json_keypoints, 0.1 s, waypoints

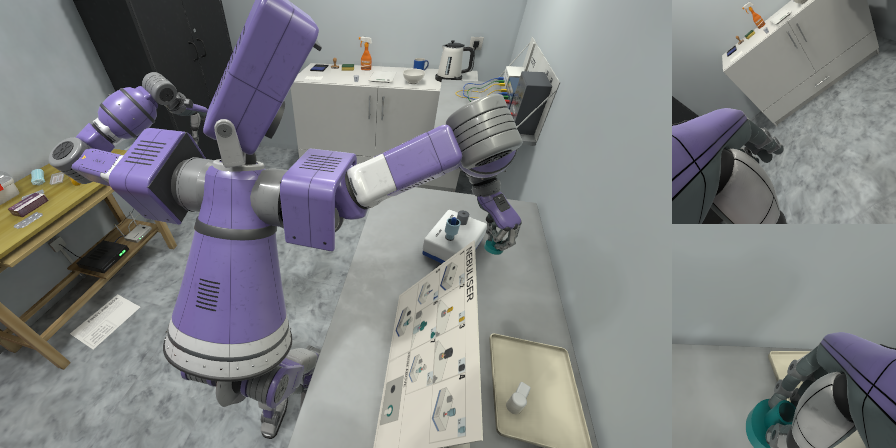R 277 -581 194, -1 -1 -100, -66 -75 1, 12, tips 15 33 124, 25 61 125, 5 60 125, -10 42 56. L 440 372 307, 0 0 -100, -100 0 0, 96, tips 15 12 123, 21 -106 124, 4 -106 125, -13 -107 122. Base. Camera -438 -383 814, 71 24 -66, 29 -96 -4
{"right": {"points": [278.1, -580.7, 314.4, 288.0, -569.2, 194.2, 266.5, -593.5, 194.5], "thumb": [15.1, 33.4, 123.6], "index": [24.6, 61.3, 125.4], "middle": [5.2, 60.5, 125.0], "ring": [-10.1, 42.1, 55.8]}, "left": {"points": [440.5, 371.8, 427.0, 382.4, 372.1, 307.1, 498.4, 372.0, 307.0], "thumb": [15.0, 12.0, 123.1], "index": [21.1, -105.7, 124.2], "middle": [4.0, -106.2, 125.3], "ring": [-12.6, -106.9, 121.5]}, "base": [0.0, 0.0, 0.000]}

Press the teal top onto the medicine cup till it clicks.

{"right": {"points": [314.5, -551.1, 322.4, 320.5, -543.2, 202.4, 308.9, -559.5, 202.4], "thumb": [18.1, 60.9, 111.7], "index": [20.7, 45.4, 119.4], "middle": [5.2, 47.0, 118.8], "ring": [-10.0, 42.1, 55.8]}, "left": {"points": [440.7, 372.2, 427.6, 382.7, 372.2, 307.6, 498.7, 372.2, 307.6]}, "base": [0.1, -0.2, 0.001]}
